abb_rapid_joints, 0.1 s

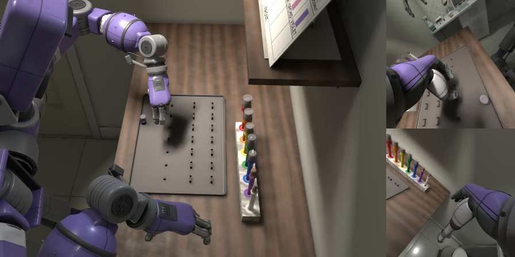R joints 129 83 -70 128 -97 87 -135, 430 -301 262, 0 0 -100, 100 0 0, 96, tips 15 -12 123, 21 106 124, 4 106 125, -13 107 122. L joints 106 71 -81 115 113 -63 -50, 418 196 92, 0 0 -100, -6 100 0, 36, tips 15 -21 125, 23 -72 125, 7 -72 125, -10 -40 66. Torso joints 395. Base. Camera 422 -679 1055, 8 64 -77, 99 -14 -1
T_ROB_R: MoveAbsJ [129.4,82.9,-70.4,128.4,-96.6,86.7,-135.1], vmax, fine, tool0;
T_ROB_R: g_MoveTo 96.0;
T_ROB_R: Set_thumb [15.0,-12.0,123.1];
T_ROB_R: Set_index [21.1,105.7,124.2];
T_ROB_R: Set_middle [4.0,106.3,125.3];
T_ROB_R: Set_ring [-12.5,106.7,121.6];
T_ROB_L: MoveAbsJ [106.2,71.4,-80.8,115.1,112.8,-63.0,-50.4], vmax, fine, tool0;
T_ROB_L: g_MoveTo 36.1;
T_ROB_L: Set_thumb [15.0,-21.1,124.6];
T_ROB_L: Set_index [23.3,-72.0,125.1];
T_ROB_L: Set_middle [6.7,-72.4,125.0];
T_ROB_L: Set_ring [-9.9,-40.4,65.8];
Set_torso [395.4];
Set_base [0.0,0.0,0.0];

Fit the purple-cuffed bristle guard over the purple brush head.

T_ROB_R: MoveAbsJ [129.4,82.9,-70.4,128.4,-96.7,86.7,-135.1], vmax, fine, tool0;
T_ROB_L: MoveAbsJ [102.6,77.9,-81.0,117.7,114.7,-63.6,-59.6], vmax, fine, tool0;
T_ROB_L: Set_thumb [15.2,-20.8,124.5];
T_ROB_L: Set_middle [6.6,-72.4,125.0];
T_ROB_L: Set_ring [-9.9,-40.4,65.9];
